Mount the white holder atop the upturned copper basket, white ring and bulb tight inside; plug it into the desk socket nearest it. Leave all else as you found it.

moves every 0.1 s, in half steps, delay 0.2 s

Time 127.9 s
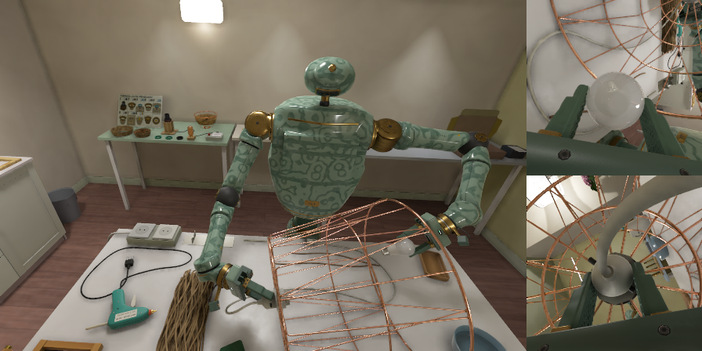C530 R516658354589502454510597524038e472642450 L622653399417553482444424534057e698585461

L416492441476494527500
L412494438476494527500
L408494438476496525500
L408494440477496521500
L409494444477496519500
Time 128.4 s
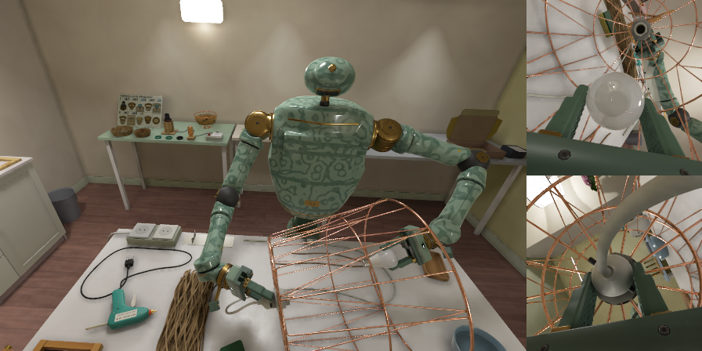C530 R516658354589502454510597524038e472642450 L599651383408525469462421548057e690600445

L409494446477496519500
L407496445479496517500
L407496449479496517500
L402498453480496515500
L403500457480496515500
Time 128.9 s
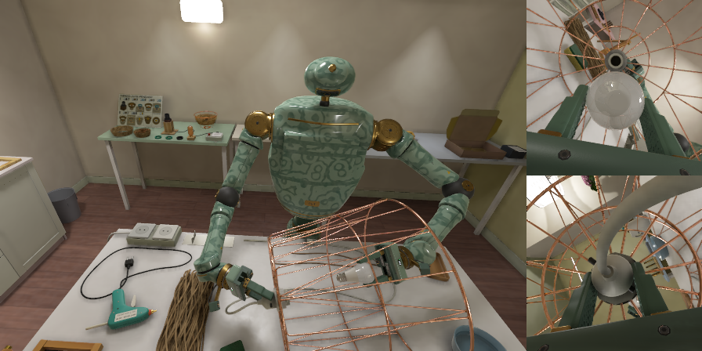C530 R516658354589502454510597524038e472642450 L575649368407502463474426562057e673621433

L414500469482496511500
L426502479484496510500
L439504487487496508500
L451504493489498506500
L472502498
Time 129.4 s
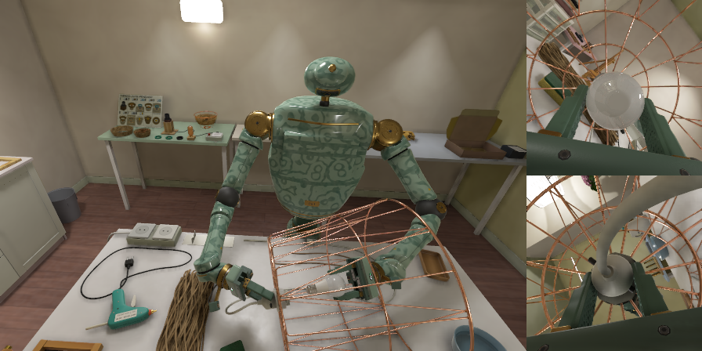C530 R516658354589502454510597524038e472642450 L552649359409485461480434573057e651635427

hold
L500500502
hold
hold
L496500497
L493502495
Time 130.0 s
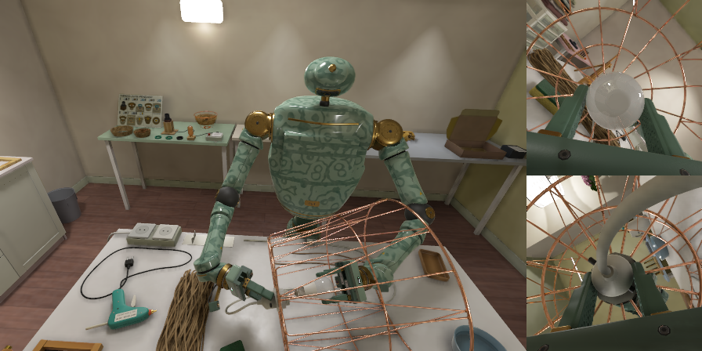C530 R516658354589502454510597524038e472642450 L547650358410482461481436575057e648637427

L490504497500498500500
L490504497
L490502497
L490502497
L490502497
